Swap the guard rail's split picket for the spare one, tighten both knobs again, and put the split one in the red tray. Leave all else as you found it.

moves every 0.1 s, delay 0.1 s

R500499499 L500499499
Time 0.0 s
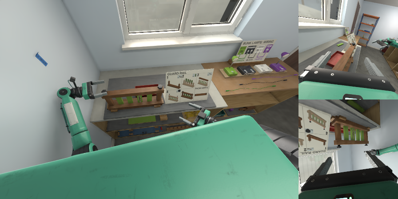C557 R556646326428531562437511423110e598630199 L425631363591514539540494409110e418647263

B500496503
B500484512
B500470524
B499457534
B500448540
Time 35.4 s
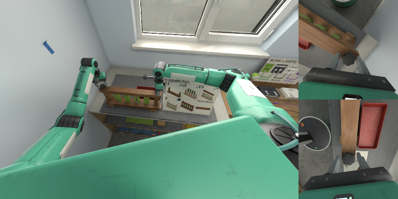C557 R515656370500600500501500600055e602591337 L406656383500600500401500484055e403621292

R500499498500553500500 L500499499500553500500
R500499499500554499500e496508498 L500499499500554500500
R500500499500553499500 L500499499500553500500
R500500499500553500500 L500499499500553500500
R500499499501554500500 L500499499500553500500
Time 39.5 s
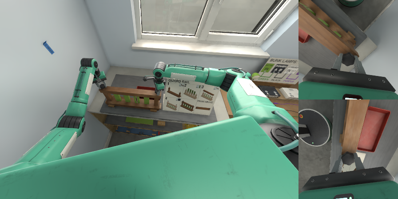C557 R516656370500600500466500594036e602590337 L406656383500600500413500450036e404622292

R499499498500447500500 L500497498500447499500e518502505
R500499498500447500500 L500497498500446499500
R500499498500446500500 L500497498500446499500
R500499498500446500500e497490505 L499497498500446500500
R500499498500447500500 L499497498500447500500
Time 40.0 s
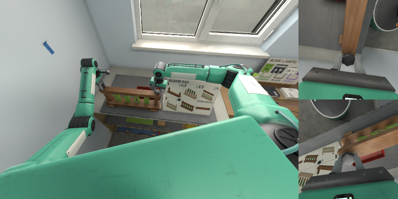C557 R516656370500600500402500522036e602586338 L406656383500600500495500400036e415626293

R500499498500447500500 L499499498499447500500
R500499498500447500500 L500499498499447500500
R500497498500458500500 L499497498500458500500e514498505
R500494498500480499500 L499494498500480501500
R500493498500495499500 L499493498
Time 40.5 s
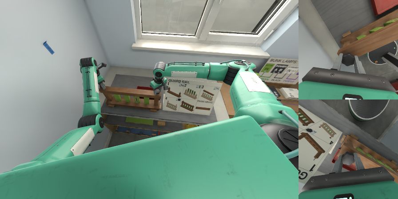C557 R515656370500600500420500440036e602581340 L406656383501600500573499432036e426626295

R500495498 L499495498500499500500
L500498498
hold
hold
hold
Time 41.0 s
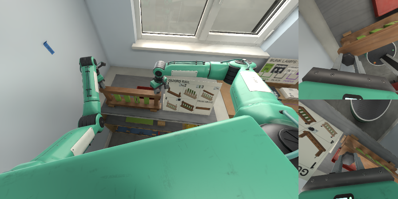C557 R516654370501600500421501439036e602580341 L406654383501600500575499433036e426626296

hold
L499500499
hold
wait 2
R499492499 L500492498
R499485499500501500500 L500485498501501500500
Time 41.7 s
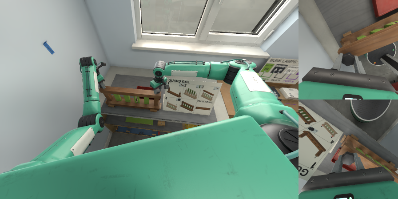C557 R516654370501600500421501439036e602580340 L406655383501600500575499433036e426626296

R499479498502508501500 L500479499503505500500
R498477495505517501500 L503477499507511500500
R495485487507526502500e504497499 L514485494513523502500
R491496478508534503500e501504499 L524497486517534504500
R490507476508538505500 L526506475518540507500
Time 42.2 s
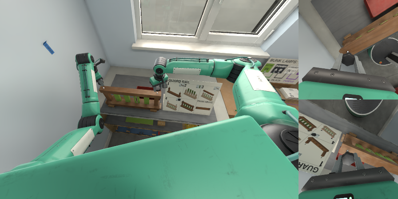C557 R514646367499600506409502460036e604577340 L408646383500599511561509421036e426629292

R490515478507539506500 L522510466517543509500e484535444
R491520479507541508500 L517515461514544512500e475529441
R491522481506542509500 L512518463511542514500e470521445
R491524481505543510500 L510528471508542516500
R492523483504544511500 L508536481505542517500
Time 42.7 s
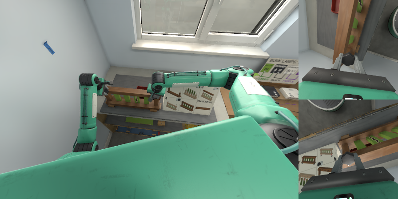C557 R510654357497598521406490533036e603589338 L420652366501592538484538409036e417646264

R493525484502544512500 L506542489501542518500
R493526484501544513500 L504545494498542518500
R494526485500544512500 L503547497495542517500
R494525487499544512500 L502547498492542515500
R494526487498544512500 L501551497487543514500
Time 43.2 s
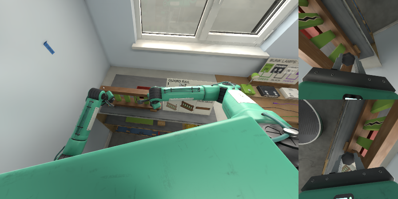C557 R506668348496596527463473589036e600607329 L423674361502593537415521452036e400645253

R494527489497543512500 L501552496484541512500
R494528490496544512500 L501548496483531507500
R494529492495544511500 L501541495483518504500
R493529494494544509500 L501530496487508502500
R492530497493544508500e483526478 L500522497492502501500
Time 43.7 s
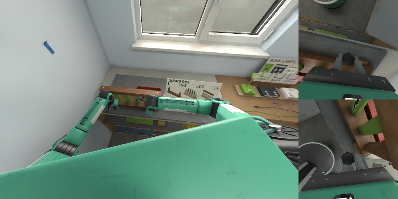C557 R502683343497597523547481586036e596626316 L423701359501600508400500509036e397638266

R491530502492545507500e479524480 L499515497496500500500
R489529507492544506500e474522483 L500510498
R487527512491543504500e468519487
R487523516491540502500e465514492 L501501500500500500524
R490519514492531501500
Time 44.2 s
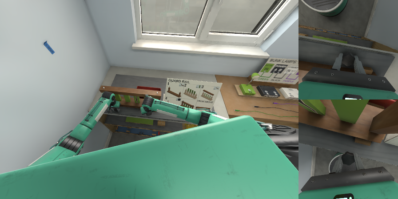C557 R497700346500600509597498522036e583639305 L423709359501600500401501511036e401638270

R494516509494521500500
R498512504498510500500
R500509500500503500500
R500504499
R500501499500500501525
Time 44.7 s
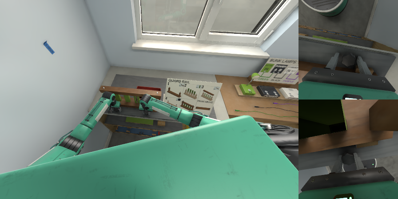C557 R494709350501600499599499488036e573642303 L423710358501600500401501511060e401638270

hold
R501500500500500500500
hold
hold
hold
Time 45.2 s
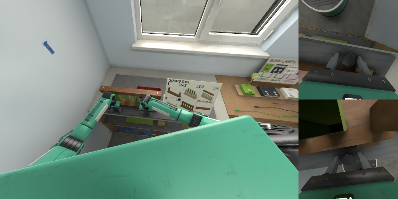C557 R494709350500600499599500488061e573642303 L423710359501600500401501511060e401638270

R500499499
L500499499
hold
R500498499 L500498499
R500493499 L500493499
R501487499501500499500 L500486499
R501481500505500497500 L501480499502500499500
R501477501509500494500 L503474498504499496500
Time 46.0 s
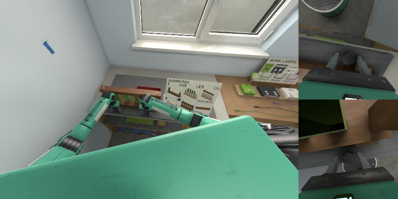C557 R494707350501600500599499488061e573642303 L423707359501600500401501511060e400638269

R502476502513500492500 L509466495506491491500
R501475502517500490503 L514458492508483486506
R499475501519500490500 L520451490507476481500
R495476500520500491500 L522448489504473477505
R490478498521499492500e488498506 L525446491499470475500
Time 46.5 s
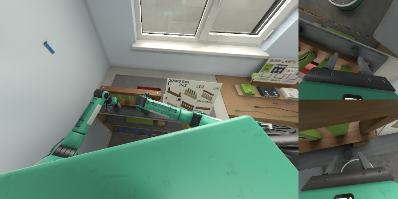C557 R494694351515595526598488486064e573641305 L429687356519597514403520490066e397641259

R485480496521499494503e485498505 L527446496493469474504
R483481494521498496500e485500502 L528450509486470475500e527504519
R482479494521498499500e486501501 L527455523480472476505
R479477494521497502500e488500501 L528462534474474478500
R476476494520496505504e489499502 L530469537469477481500
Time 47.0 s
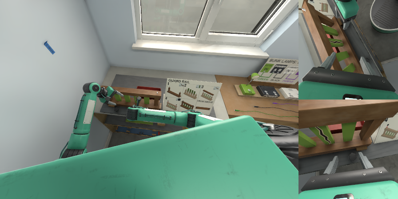C557 R486683350522576561597485483067e566641307 L442660359551584518441550437080e409645262

R470474496518495507500 L536470534466479485500e518470559
R468474501514495507500 L539476527466482489500e500466551
R476476513508497504500 L530497517472485493500e498475533
R488479522 L519518508480488496500e506489516
R496486517 L511525503489492499500
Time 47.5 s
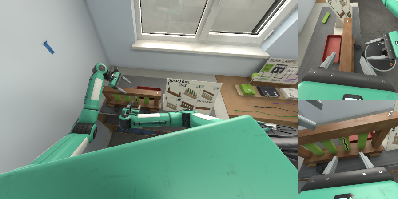C557 R471670350510558581599499488071e558639309 L460649375569572494481510402080e417631288

L505521500496497500500
L502517499
L500515498
L500513499
L500510499
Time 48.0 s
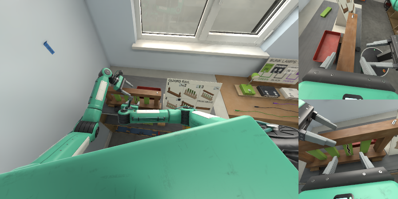C557 R470666355510558581599499488071e557637312 L463660377571570491488500401080e419631289

L500505499
hold
hold
hold
L502501500
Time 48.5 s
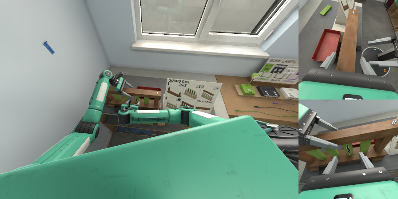C557 R470666355510558581599499488071e557637312 L462663377571570492488500401080e420632288

L503502501500500501460
L502501501500500501460
L501500500500499500460
L500499499500499500460
L500499498500500500490
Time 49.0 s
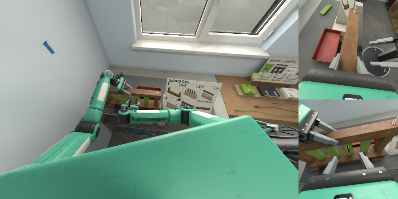C557 R470666355510558581599499488071e557637312 L463664377570571492489500401048e420632289

L500499499500500500490
L500498499500500500490
L500493499
L500486499
L500479499
L500475498
L500474498
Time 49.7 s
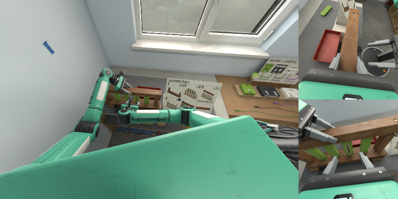C557 R470666355510558581599499488071e557637311 L463660377570571492489500401048e420631289

L501475499
L500474500500497501500
L500470500500494501500
L498462502500490501500
L496455505500486501500
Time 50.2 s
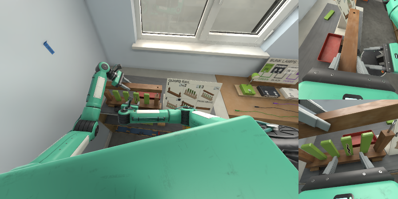C557 R470666355510558581599499488071e557637311 L463646377570572495493500400048e419630290

L493452509500483501500
L491451512500482500500
L489451514500482500500
L488451514501482500500
L488452514501482499500e496485514
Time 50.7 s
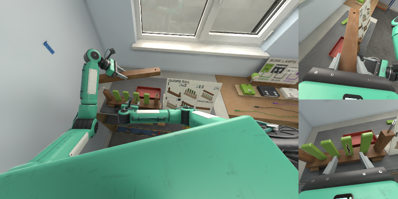C557 R470666355510558581599499488071e557637312 L458621383566573517526500403048e419627293

L488451514501483498500
L490457511501486498500
L493465508501490498500
L496479504501495499500
hold
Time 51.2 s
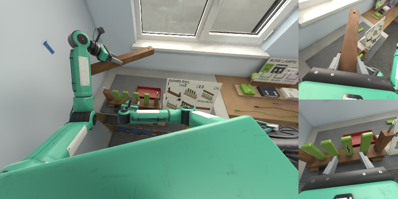C557 R470666355510558581599499488071e557637312 L452598391560571537553500415048e418620300

hold
hold
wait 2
L502498498
hold
hold
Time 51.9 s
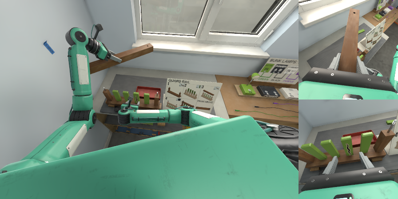C557 R470666355510558581599499488071e557637311 L452597391560571538553500415048e418619300

hold
R502507513
R504516527
R505519533
R504518531501499501500e501494508
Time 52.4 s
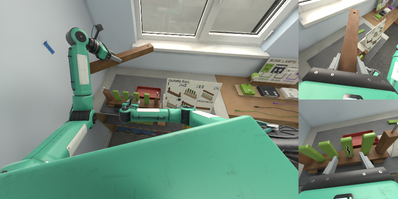C557 R471670361510558581599499488071e558637312 L452596391560571538553500415048e418619301

R503515525
R503512518
R503510514
R503508512
R502504507
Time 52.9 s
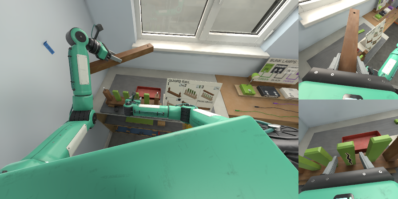C557 R472679374509557582599500489071e558635314 L452597391560571538553500415048e418619300

R500500502
hold
R501499499500500500460
R501499499500500500460
R501499499500500500460
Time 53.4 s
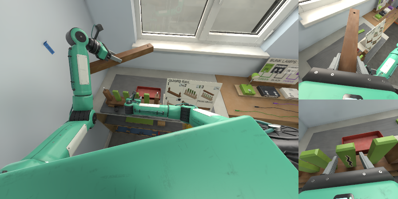C557 R472680376509557582599500489065e558635315 L452597391560571538553500415048e418619300

R500499499500500500460
R500499499500500500490
R500499499500500500490
R501499499500500500490
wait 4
R500493499
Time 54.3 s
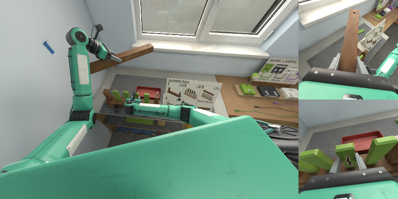C557 R472680376509557581599500489044e558635315 L452597391560571538553500415048e418619300

R500486499
R500480499
R501478498e501494508
R501475497e501493509
R501476494e501495506
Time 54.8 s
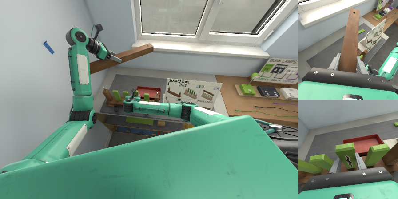C557 R472671376509557581599500489044e559633317 L452597391560571538553500415048e418619300

R505484479e505501498
R509493464e509507491
R509491461e509508490
R508484467e506505494
R505487480
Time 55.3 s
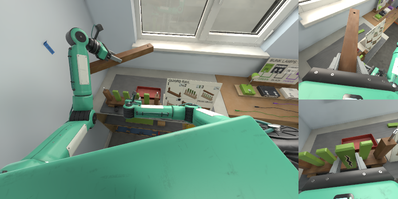C557 R475664362509557581599500489044e563635315 L452596391560571538553500415048e418619300

hold
hold
hold
B500499501
B502497508
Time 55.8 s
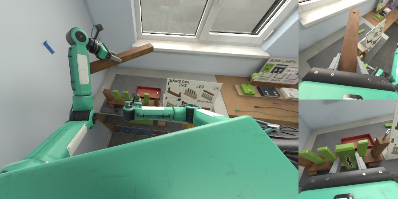C557 R476662359510557581599500488044e564635314 L452597391560571538553500415048e418619300

B505492520
R500499499 B508486534
B511480547
L502498500 B513477558
B515474566
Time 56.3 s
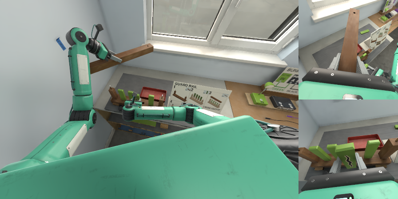C557 R476662359510557581599500489044e565635312 L452597391560571538553500415048e419619301

B517472572
B518471572
B517471571
B516473567
B514477559
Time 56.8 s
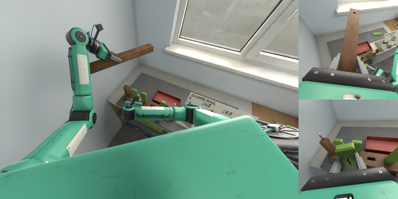C557 R476662359510557581599500488044e565635311 L452597391560571538553500415048e418619301

B511481548
B508486536
B505492522
hold
hold
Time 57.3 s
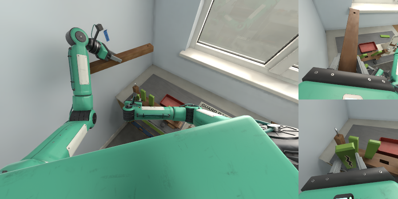C557 R476662359509557581599500488044e563635314 L452596391560571538553500415048e418619300

hold
hold
hold
R517497501494498500500
R534493502488495498500
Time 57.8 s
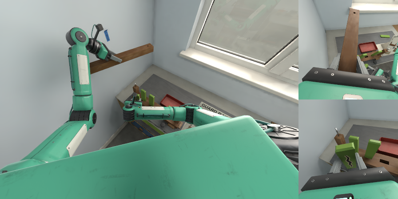C557 R477662359509558581599500489044e564635314 L452597391560571538553500415048e418619300

R545481502483491495500e546483512
R548470501480487491500e545474519
R549466505478485488500e543468520
R548471510477484486500e538466519
R546491518476483486500
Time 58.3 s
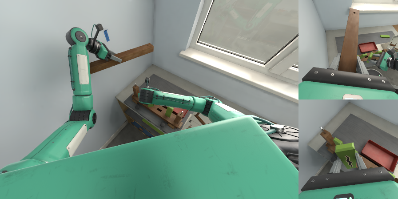C557 R498651361505580560599487510044e586625320 L452596391560571538553500415048e417619300

R545511525475483486500
R544526525475484486500
R543532520476484487500
R545534512476485487500
R548533505476486487500
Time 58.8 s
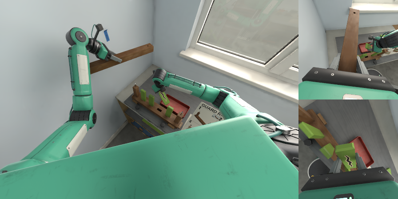C557 R525661373517597517582477552044e600613325 L452596391560571538553500415048e418619300

R549532499477488488500
R549533495476489489500
R544537492476490489500
R537540491477491490500
R525540491481494491500
